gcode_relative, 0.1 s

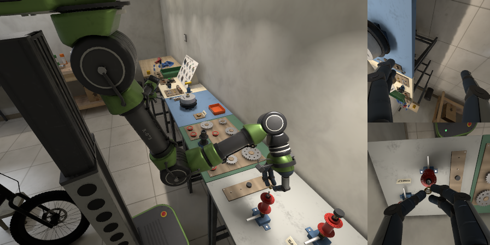R 484 -417 1055, 0 0 -100, 13 99 0, 5, tips 0 -14 145, 12 12 147, -12 6 146. L 377 610 955, 33 34 -88, -94 6 -33, 126, tips 0 75 145, 12 -74 147, -12 -74 147. Camera 61 -650 1620, 33 76 -56, 89 -44 -8

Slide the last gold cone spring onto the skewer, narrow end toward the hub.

T1 G91 G1 X-0.1 Y0.5 Z-4.7 A0.0 B0.0 C0.0 S0.0
